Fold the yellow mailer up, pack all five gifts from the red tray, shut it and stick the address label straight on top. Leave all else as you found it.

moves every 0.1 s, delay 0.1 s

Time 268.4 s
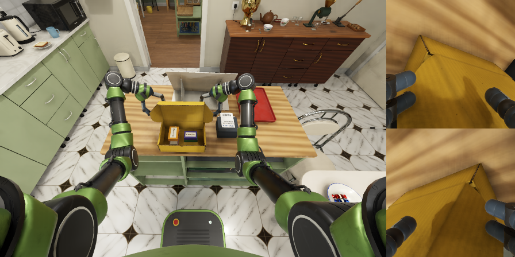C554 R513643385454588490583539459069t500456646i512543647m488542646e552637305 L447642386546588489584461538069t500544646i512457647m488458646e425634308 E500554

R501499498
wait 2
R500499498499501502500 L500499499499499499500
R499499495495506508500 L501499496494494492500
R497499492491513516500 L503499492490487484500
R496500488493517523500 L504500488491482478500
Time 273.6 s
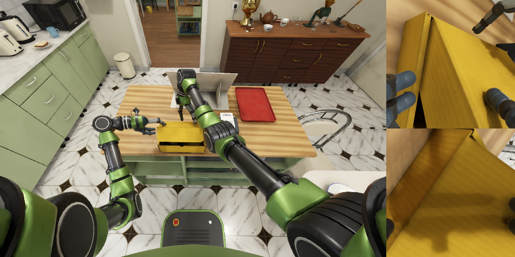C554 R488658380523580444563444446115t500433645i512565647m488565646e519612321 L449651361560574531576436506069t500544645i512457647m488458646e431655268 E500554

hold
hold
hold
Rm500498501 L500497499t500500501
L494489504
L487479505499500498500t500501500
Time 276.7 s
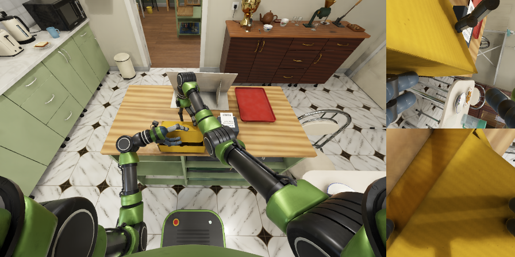C554 R488660379523582447564446444115t500433645i512565647m488564647e520616319 L481644345583547529545412516068t500544645i512460646m488458646e440659244 E500554

R500502496507500500500m500501500 L501513501
R501503495509500500500 L501514499i500494500
R501502495509500500500 L501514498
R501502495509500500500 L501512497
R501502495508500500500 L500510497i500497500
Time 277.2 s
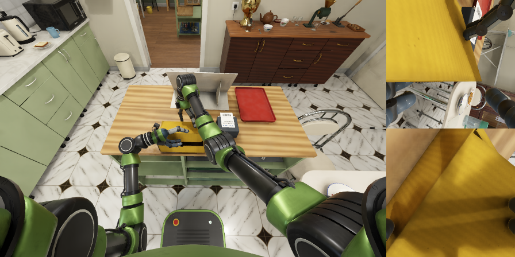C554 R488661378523586455564452440116t500433645i512565647m488566647e520622314 L481649345583547529544412516070t500544645i512455647m488458646e440659243 E500554

R501502496507500500500 L500508496i500499500
R501502496507500500500m500499500 L500507496
L500505497i500500499
Li500501499
hold
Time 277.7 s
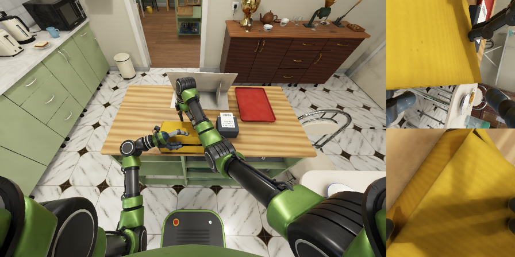C554 R488662377523590463564457436116t500433645i512565647m488566646e521627310 L481653344583547529544412516071t500544645i512454647m488458646e441658241 E500554

Li500502500
hold
Rm500499501 Li500503500
L500498499
R501501499502500500500 L498496495i500503500
R501502499504500500500 L495493490i500504501
R501503498506500500500 L491491485
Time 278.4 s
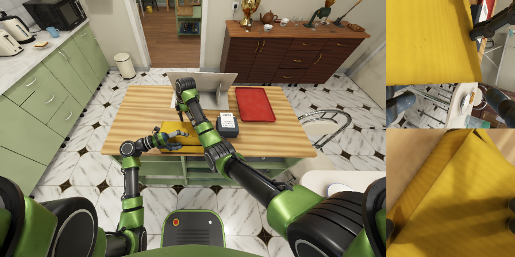C554 R488662377524590465563458435116t500433645i512565647m488566647e521628310 L481653343583547529544412516070t500544645i512456646m488458646e441658240 E500554

R501503497507500501500m500498501 L486488483
R501504496509500501500m500497501 L477484482501499503500
R501504496510500501500 L466481484501499506500i500499499
R501505495511500500500m500496501 L453477487502498510500
R501505495512500500500 L444476492502497514500
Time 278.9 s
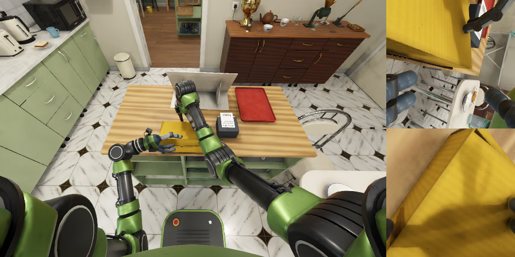C554 R488663376524593473564464432116t500433645i512565647m488567646e522632306 L474648337582549530546413515068t500544645i512459647m488458646e443658237 E500554

R501505495511500500500m500496501 L443478498503496516500i500499500
R501504496511500500500 L447483503503495518500
R501504496510500500500m500496501 L456489507503495519500
R501504496509500501500 L464494510503495520500
R501504497508500501500 L471498511503494521500
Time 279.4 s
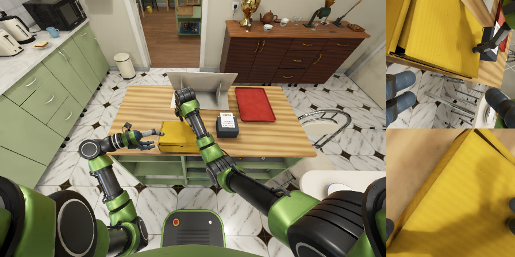C554 R488664376524596486563474427115t500433645i512565647m488566647e523638299 L452641337568563537563424515069t500544645i512457646m488458646e440659246 E500554

R501504497507501501500 L474501511503494522500
R501503498506501500500 L477505511503494524500
R501502498506500500500 L478508512504494526500
R500502498505500500500 L481512511504493527500
R500502498504500500500 L483515511505492528500
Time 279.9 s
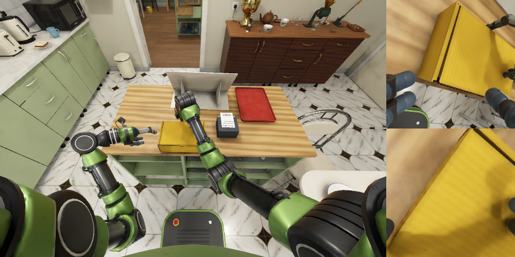C554 R488666375524597496563481425115t500433645i512565647m488565647e524641294 L440643343539580545584449519069t500544645i512457646m488458646e436658253 E500554

Rm500497500 L485519510505492529500
L487522509505492529500
L492517506504495522500
Rm500497501 L496509503502497513500
hold
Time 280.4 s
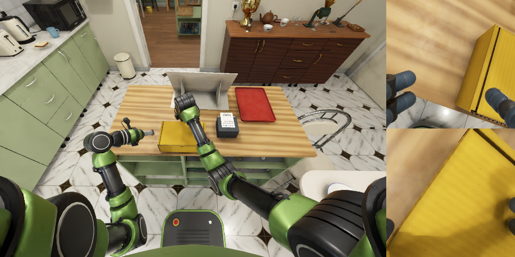C554 R488666375524597498563482425115t500433645i512565647m488565646e524642293 L433651347504585552595480525069t500544645i512457646m488458646e439659249 E500554

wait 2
R501501499
R501499499t500505500i500496500m500493501
R501490503t500512500i500489499m500486500
R501479507t500512500i500489500m500487500
R501469507t500512500i500489500m500488500
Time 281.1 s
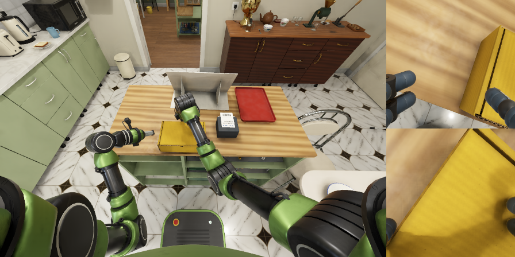C554 R488666375524597498563482425111t500436645i512563647m488564646e524642293 L433651347501585552595483526069t500544645i512457646m488458646e439659248 E500554

R503463501t500512500i500488500m500488500
R511460486t500512500i500488500m500487500
R519458474501498499500t500512500i500488500m500488500
R524458475505485495500t500512500i500488500m500488500
R526461484509471490500t500512500i500488500m500488500
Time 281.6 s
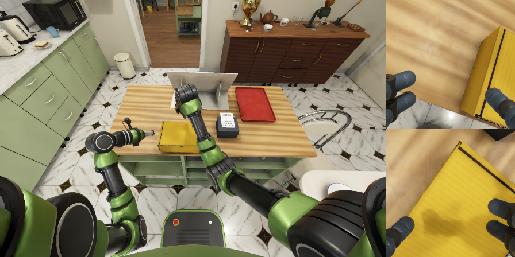C554 R490653375524597499563483425073t500454645i512545647m488543646e524640296 L433651347501585552595483526069t500544645i512457646m488458646e439659248 E500554

R526471492512460485500t500512500i500488500m500488500
R526481498514455483500t500512500i500488500m500488500
R527489499515453481500t500501500i500499500m500499500
R528493500516453481500t500509498i500493499m500493499
R529495500517454480500t500503500i500496500m500497500
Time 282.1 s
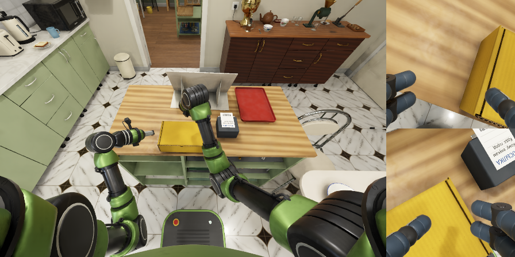C554 R501640371534589529590478461038t500472646i512528647m488527646e528644290 L433651347501585552595483526069t500544645i512457646m488458646e439659248 E500554

R530496501517454479500t500505500
R531497502518454478500t500502500i500498500m500498500
R532498502518454477500t500515495i500488497m500488497
R533499503517455477500t500500501i500498500m500499500
R534500504517455477500t500497501
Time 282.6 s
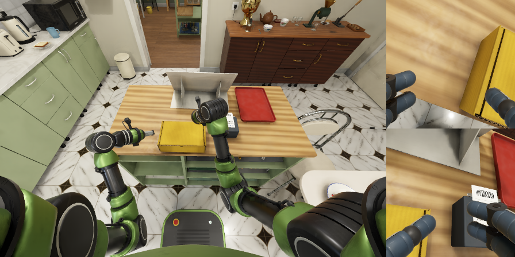C554 R513638373525568569588454513027t500478644i512523646m488522646e538652278 L433651347501585552595483526069t500544645i512457646m488458646e439659248 E500554

R535501505517455477500
R537502506517455477500
R538503506518455477500t500499500
R539504507518455477500
R539506509518454479500
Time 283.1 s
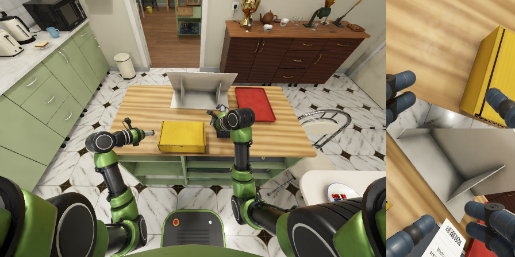C554 R527639376491545589549424543030t500476645i512522646m488522646e548656269 L433651347501585552595483526069t500544645i512457646m488458646e439659249 E500554

R540507510517454480500
R540509511517453482500
R540510511517452484500
R539511512517451487500
R539511512517450490500
